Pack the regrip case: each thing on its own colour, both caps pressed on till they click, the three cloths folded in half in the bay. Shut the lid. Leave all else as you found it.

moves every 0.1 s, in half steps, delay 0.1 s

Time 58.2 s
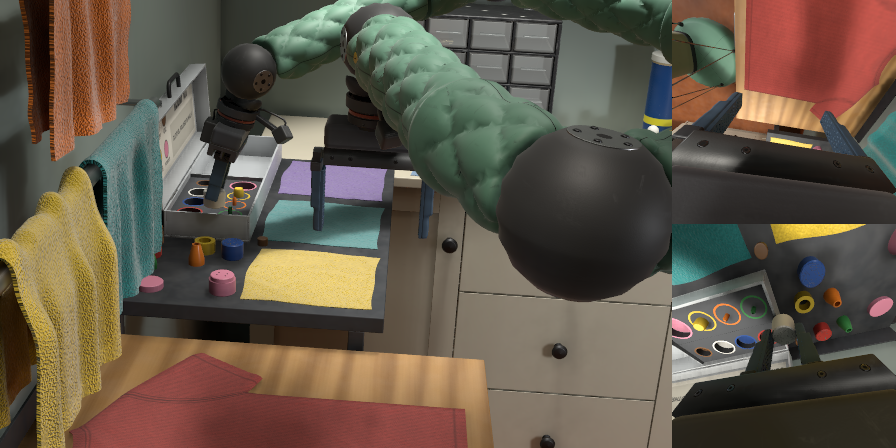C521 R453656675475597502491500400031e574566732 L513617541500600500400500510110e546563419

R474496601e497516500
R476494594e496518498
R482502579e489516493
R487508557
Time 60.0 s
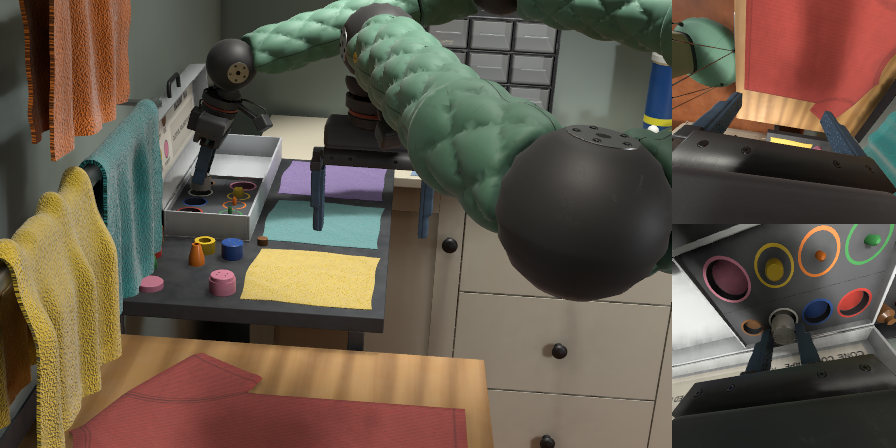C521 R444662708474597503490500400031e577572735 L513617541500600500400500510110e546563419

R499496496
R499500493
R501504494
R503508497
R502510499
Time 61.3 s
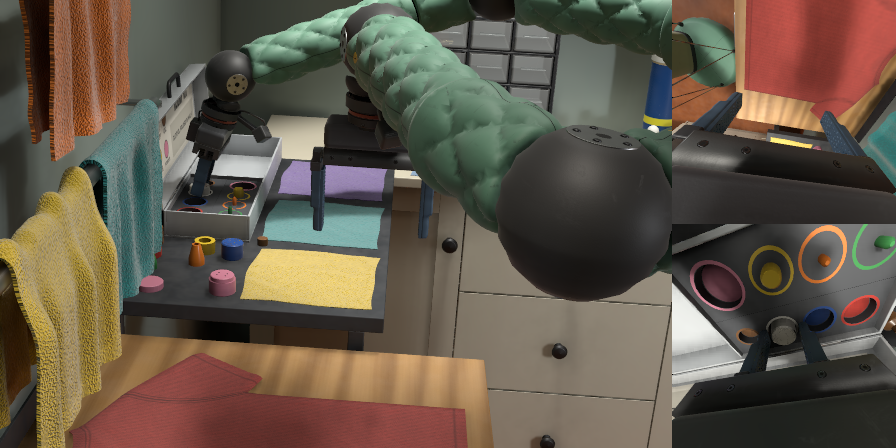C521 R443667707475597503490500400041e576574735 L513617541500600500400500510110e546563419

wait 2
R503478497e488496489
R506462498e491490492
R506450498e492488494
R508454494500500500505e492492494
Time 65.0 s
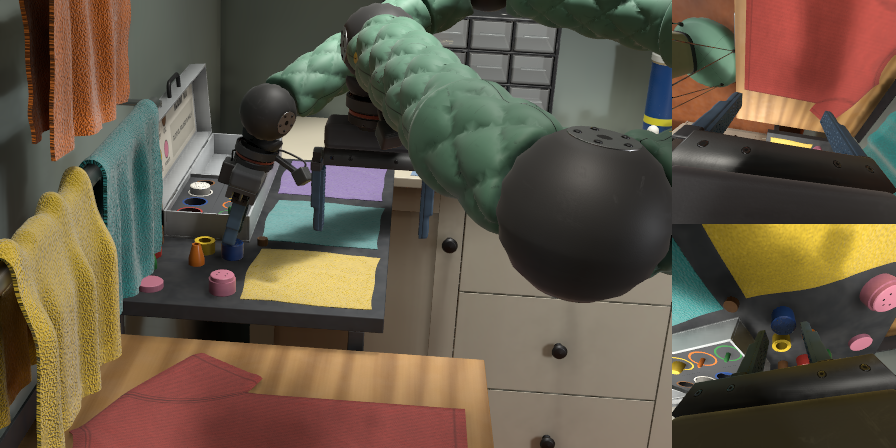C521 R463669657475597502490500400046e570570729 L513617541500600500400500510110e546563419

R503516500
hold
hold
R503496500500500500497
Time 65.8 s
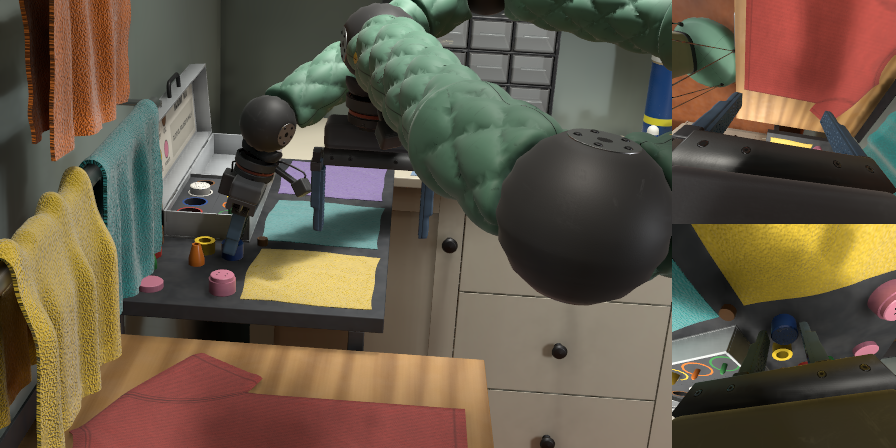C521 R463673657475597502491500400043e569571729 L513617541500600500400500510110e546563419

R503496500500500500497
hold
R502496499501500502497
hold
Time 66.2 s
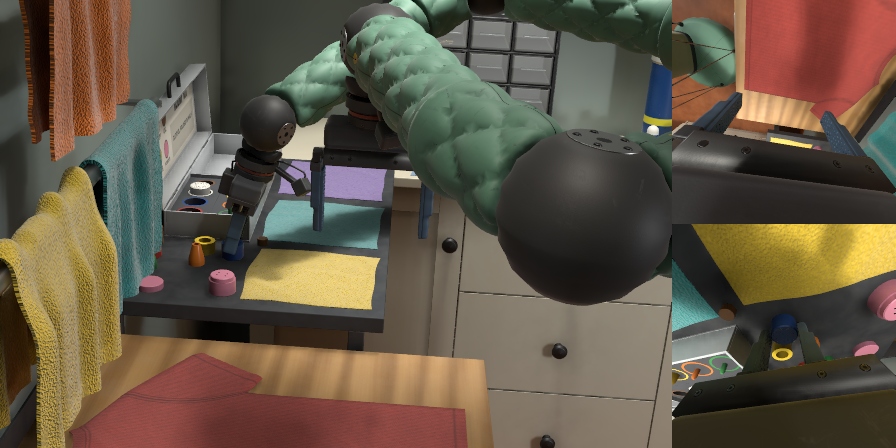C521 R463673657475597502491500400035e569571729 L513617541500600500400500510110e546563419

R502498499500500500497
hold
R503498500500500500497
R503498500500500500497
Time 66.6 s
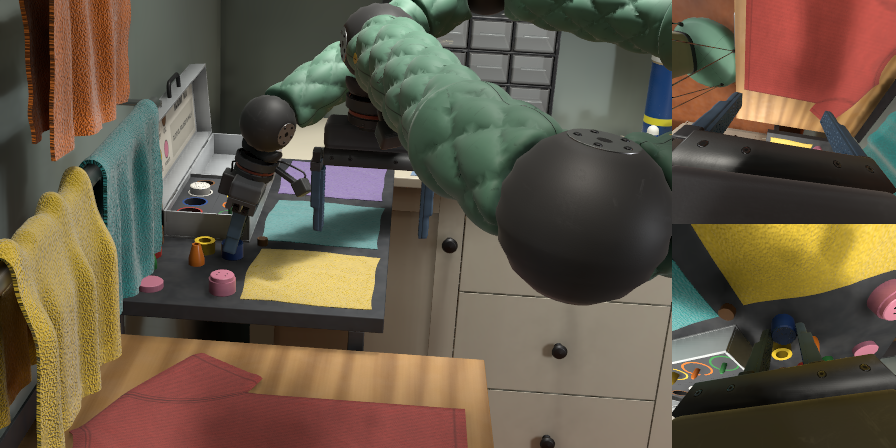C521 R462673657474597503491500400033e569571729 L513617541500600500400500510110e546563419

R503498500500500500497
R503498500500500500497
R502498499500500500497
R502498499500500500497
R502498499500500500497
R503498500500500500497
R503494500
R503474500500500500497
R502452499
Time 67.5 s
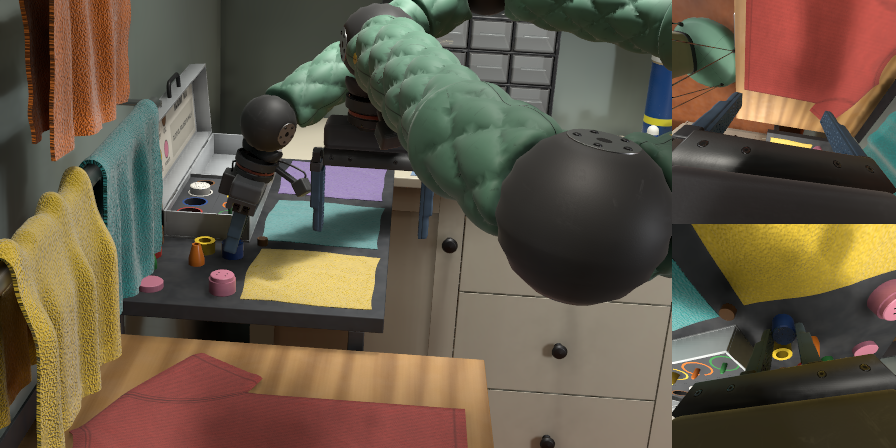C521 R463672657474597502491500400031e570571729 L513617541500600500400500510110e546563419

R502440499e497482497
R501444502e496478495
R487444529
R471450557
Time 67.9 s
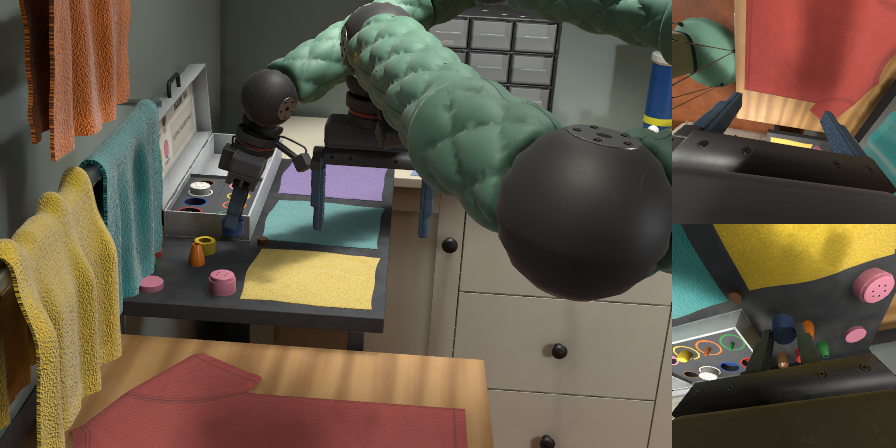C521 R461660660474597502491500400031e572565731 L513617541500600500400500510110e546562419

R463468574
R462488577
R464498579e493510495
R464498579
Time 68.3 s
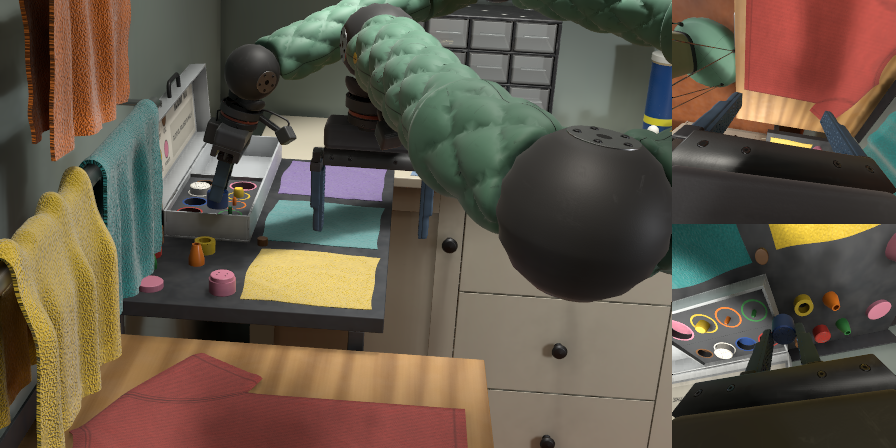C521 R454656673475597502491500400031e574566732 L513617541500600500400500510110e546563419

R462494577
R463498574
R473502556
R482506535
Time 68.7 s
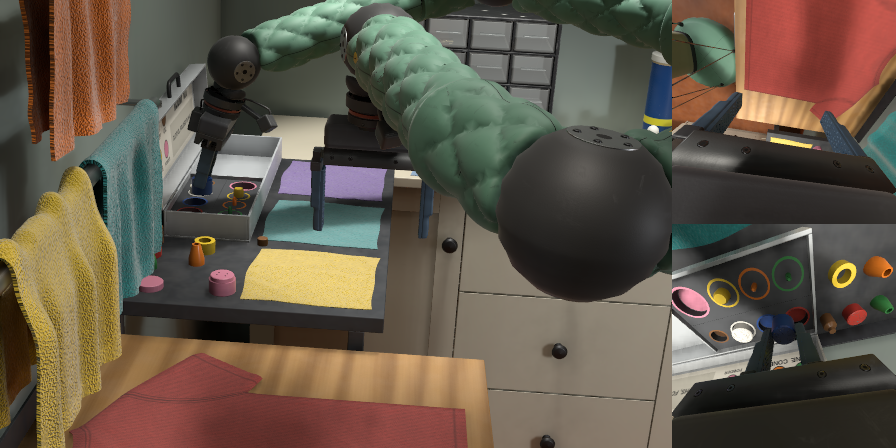C521 R445657690475597502491500400031e574569733 L513617541500600500400500510110e546563419

R487510526e479514484
R489510522e478510482
R494510515
R500512503
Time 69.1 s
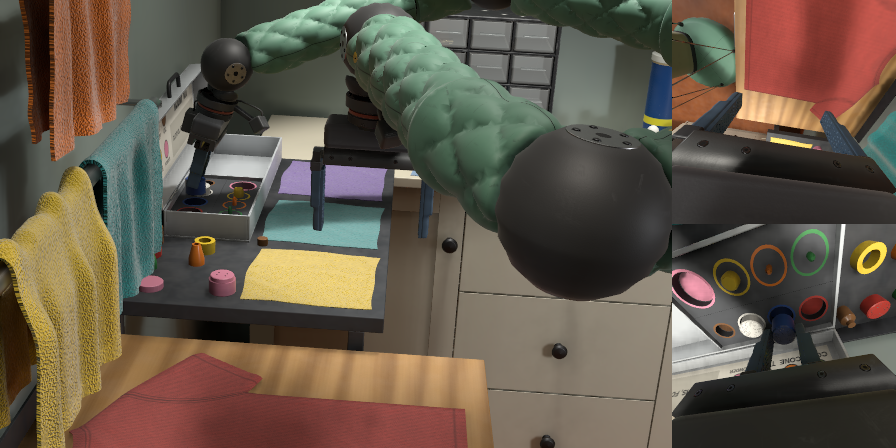C521 R443660695475597502491500400031e573569732 L513617541500600500400500510110e546562419

R502508499
hold
hold
hold
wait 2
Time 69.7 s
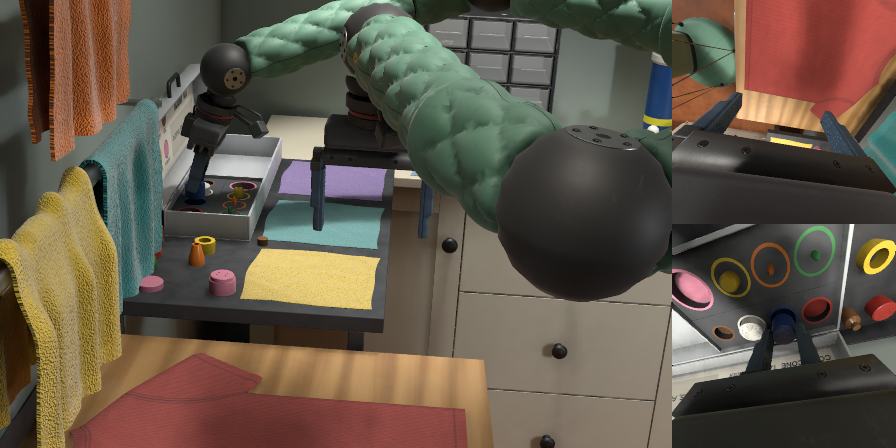C521 R443661695474597502491500400031e573570732 L513617541500600500400500510110e546563419

R503494497
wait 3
R502498496
R502500496
R502506496
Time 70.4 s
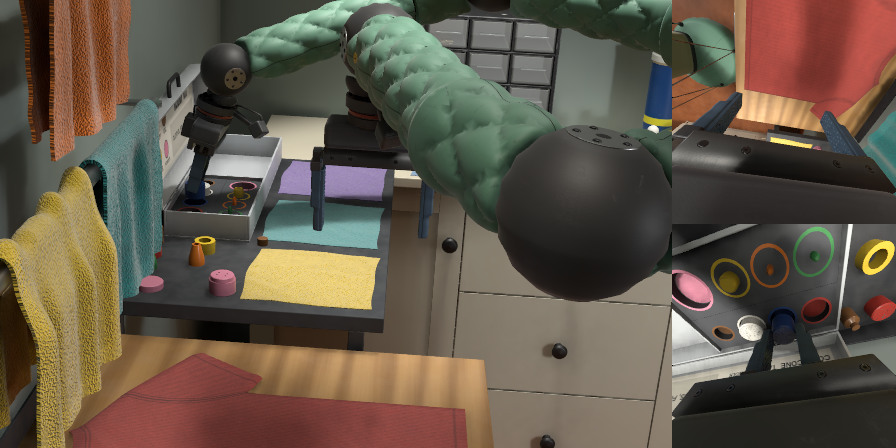C521 R443662695474597502491500400031e573570732 L513617541500600500400500510110e546563419

R502510499
R502512499
R503512497
R503512497
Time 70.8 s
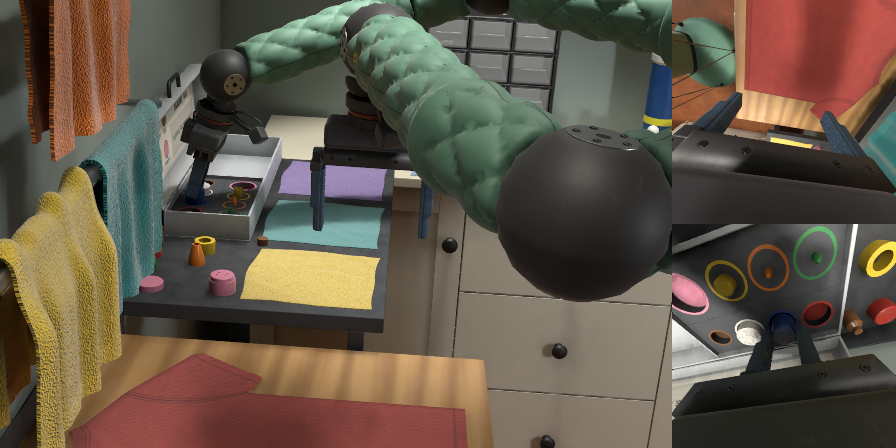C521 R442664695474597502491500400031e573572732 L513617541500600500400500510110e546563419

R503510500
R502504499
R502498499500500500508
hold
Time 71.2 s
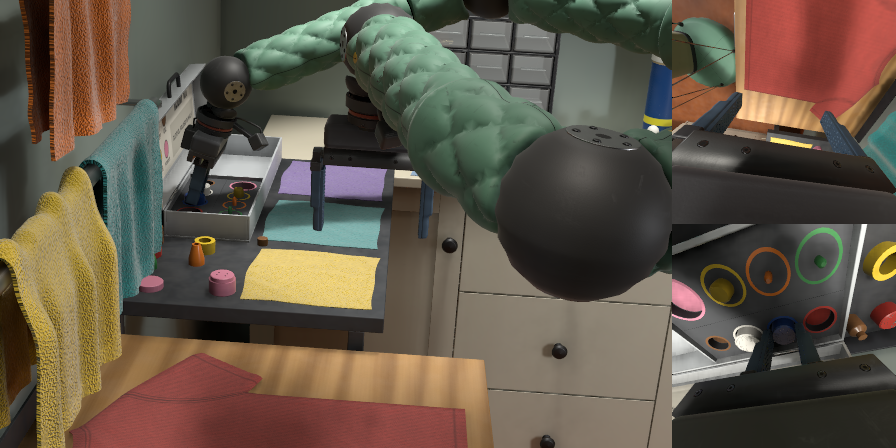C521 R443667695474597502491500400031e572573731 L513617541500600500400500510110e546563419

hold
hold
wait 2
R504482499
R506466498
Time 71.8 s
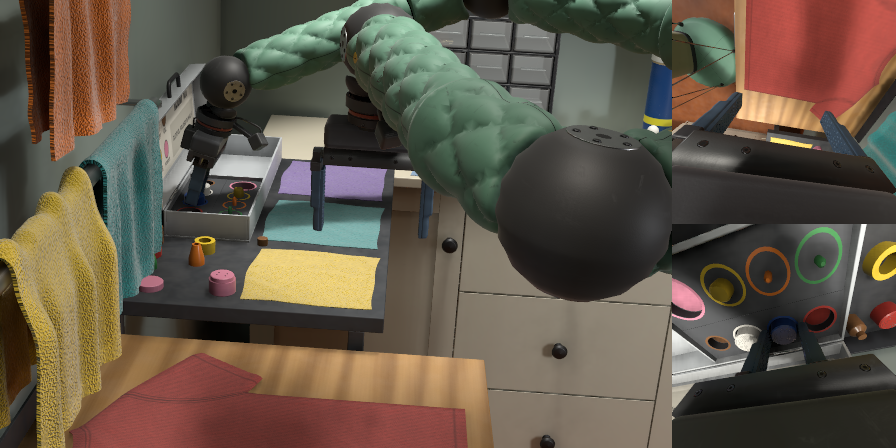C521 R443667695475597502491500400039e572573731 L513617541500600500400500510110e546563419

R506458498
R505460491500500500504e488486489
R505468462
R503472431
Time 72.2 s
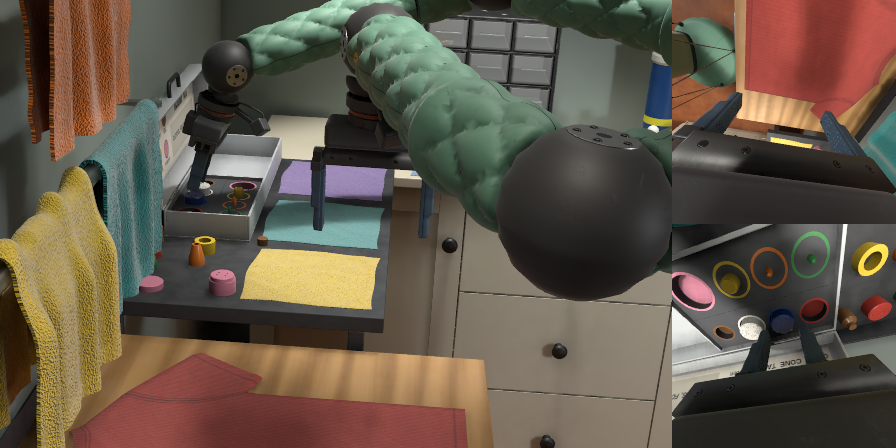C521 R443659694474597502491500400040e574570732 L513617541500600500400500510110e546562419

R497486414
R491494417e453502458
R489500416e449504454
R487500418e451504452
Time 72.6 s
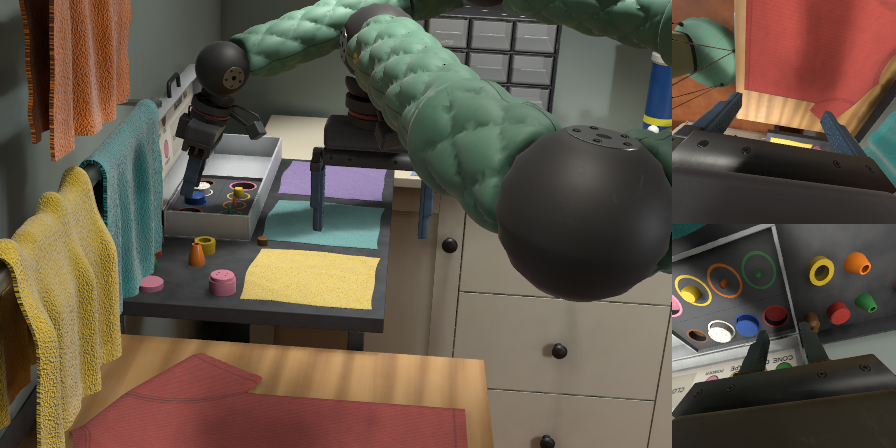C521 R442657677475597502491500400043e569568728 L513617541500600500400500510110e546562419

R490502421e450508451
R488500425
R482504437
R476512458
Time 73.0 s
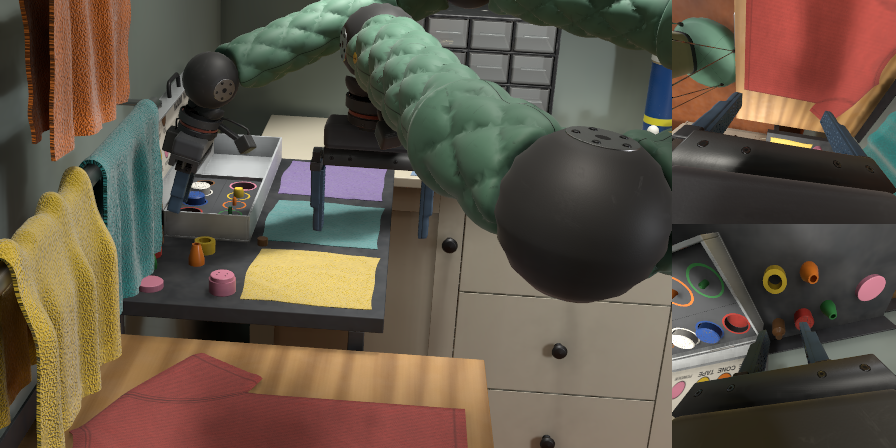C521 R439658661475597502491500400043e561567720 L513617541500600500400500510110e546563419

R470516470
R472516472
R477514485
R483516495
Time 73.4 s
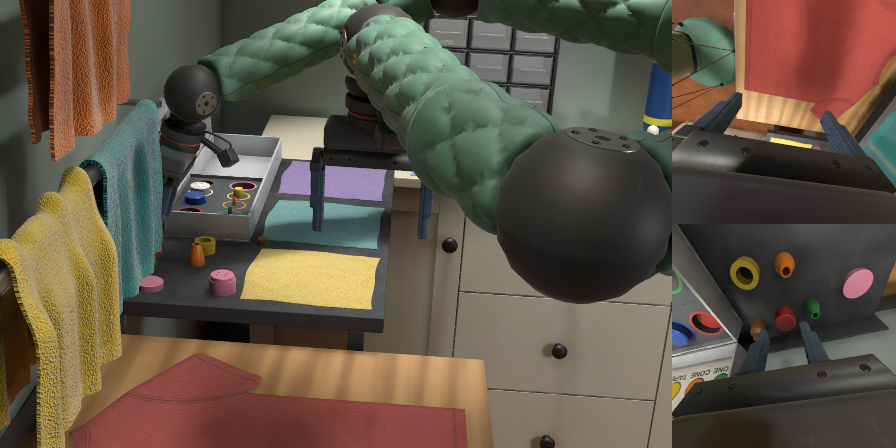C521 R433662655475597502491500400043e555570713 L513617541500600500400500510110e546563419

R484516505e476522471
R488516504e477520472
R493508504
hold
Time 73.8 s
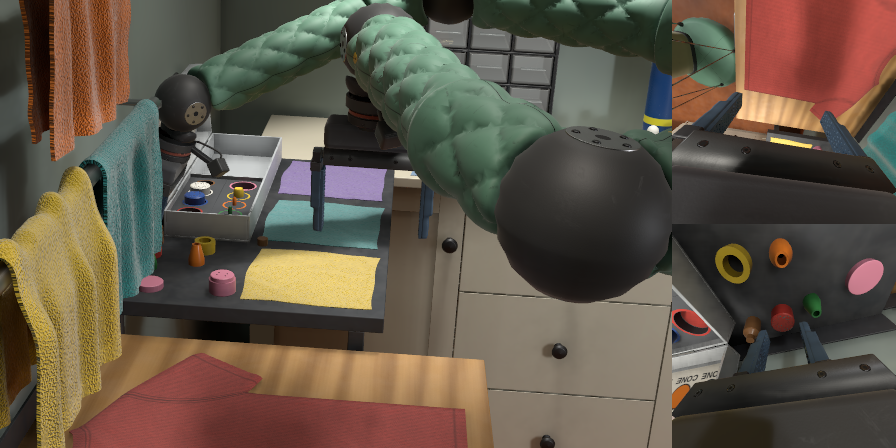C521 R430666655475597502491500400043e552572710 L513617541500600500400500510110e546562419

hold
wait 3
R503498503
hold
hold
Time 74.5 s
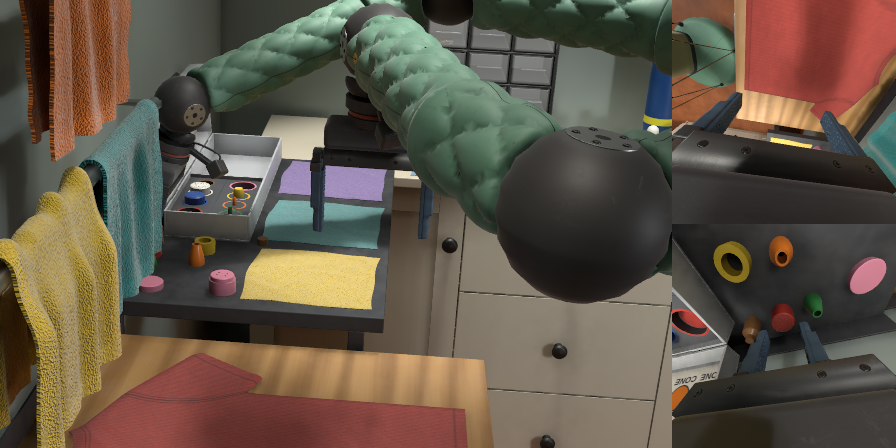C521 R430666656475597502491500400043e552572710 L513617541500600500400500510110e546562419

hold
R503508500
R503520500
R503528500
R503526500
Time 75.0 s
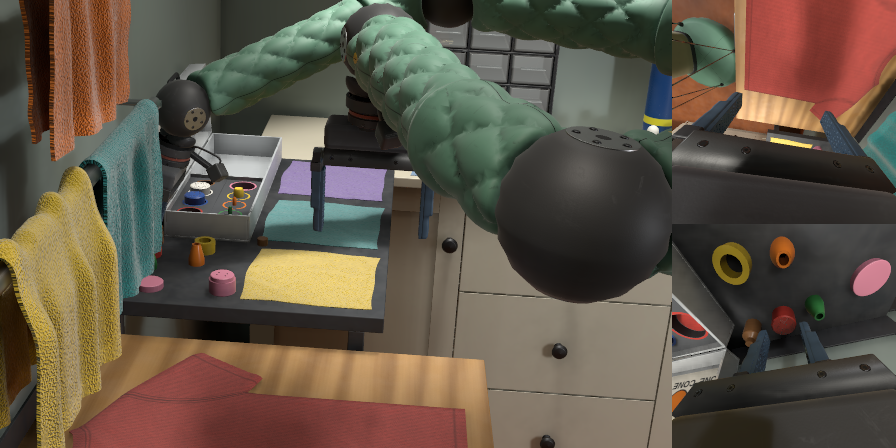C521 R430668656475597502491500400043e552574710 L513617541500600500400500510110e546562419

R503514500
R503502500
hold
R503496500501500502497
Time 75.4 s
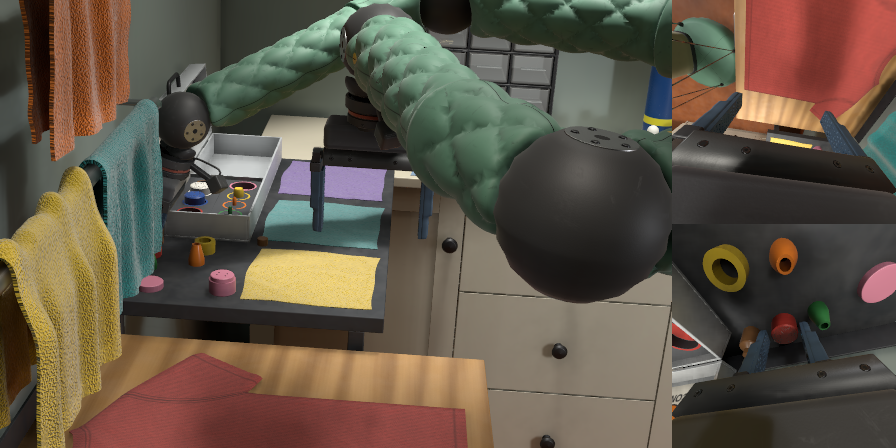C521 R430672656475597502491500400043e551576709 L513617541500600500400500510110e546562419

hold
hold
R503498500500500500497
hold
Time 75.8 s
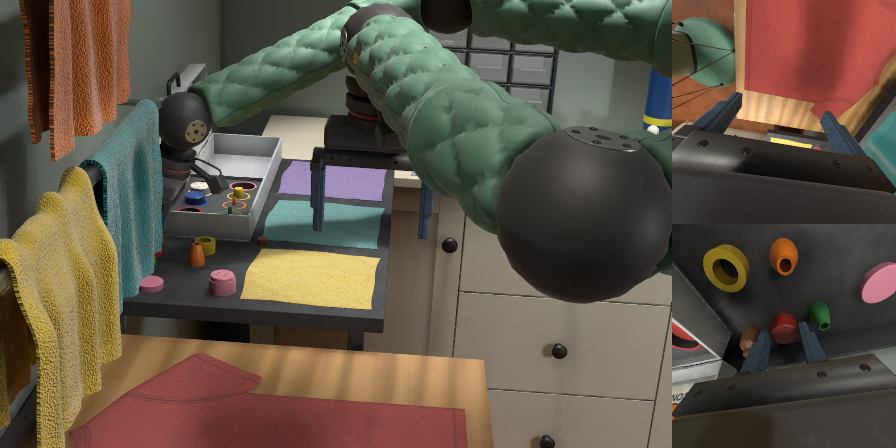C521 R430672656474597503491500400037e551576709 L513617541500600500400500510110e546562419

R503496500500500500497
hold
R503496500500500500497
hold
R502496499500500500497
